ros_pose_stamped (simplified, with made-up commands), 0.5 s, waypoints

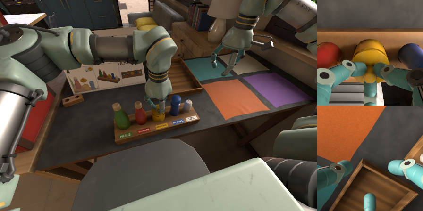R 438 -406 200, 0 0 -100, 0 100 0, 54, tips 0 -35 147, 30 18 147, -31 17 147. L 385 -106 104, 0 0 -100, 50 -86 0, 12, tips 0 13 145, 12 -7 145, -12 -7 145. Base. Head -16 50. Camera 99 -24 475, 61 -18 -77, -28 -96 0
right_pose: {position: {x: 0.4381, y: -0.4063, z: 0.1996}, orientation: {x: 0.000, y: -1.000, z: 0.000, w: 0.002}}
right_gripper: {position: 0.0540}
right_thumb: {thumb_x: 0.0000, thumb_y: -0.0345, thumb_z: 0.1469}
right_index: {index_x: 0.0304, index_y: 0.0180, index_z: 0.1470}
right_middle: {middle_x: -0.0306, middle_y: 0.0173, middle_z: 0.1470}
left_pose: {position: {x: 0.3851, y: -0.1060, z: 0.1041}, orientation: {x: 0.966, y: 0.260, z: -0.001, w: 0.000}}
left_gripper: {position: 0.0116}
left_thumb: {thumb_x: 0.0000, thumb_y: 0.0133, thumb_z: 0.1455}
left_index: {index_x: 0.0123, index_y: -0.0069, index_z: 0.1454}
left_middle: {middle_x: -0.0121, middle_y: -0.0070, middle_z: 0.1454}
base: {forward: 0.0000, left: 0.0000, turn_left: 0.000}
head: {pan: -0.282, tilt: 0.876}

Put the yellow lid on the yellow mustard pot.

right_pose: {position: {x: 0.4379, y: -0.4064, z: 0.1996}, orientation: {x: 0.000, y: -1.000, z: 0.000, w: 0.002}}
right_gripper: {position: 0.0544}
right_thumb: {thumb_x: 0.0000, thumb_y: -0.0343, thumb_z: 0.1469}
right_index: {index_x: 0.0310, index_y: 0.0182, index_z: 0.1469}
right_middle: {middle_x: -0.0307, middle_y: 0.0172, middle_z: 0.1470}
left_pose: {position: {x: 0.3843, y: -0.1060, z: 0.0930}, orientation: {x: 0.966, y: 0.260, z: -0.001, w: 0.000}}
left_gripper: {position: 0.0000}
left_thumb: {thumb_x: 0.0000, thumb_y: 0.0019, thumb_z: 0.1396}
left_index: {index_x: -0.0013, index_y: 0.0014, index_z: 0.1374}
left_middle: {middle_x: -0.0001, middle_y: 0.0010, middle_z: 0.1383}
base: {forward: -0.0001, left: -0.0002, turn_left: 0.000}
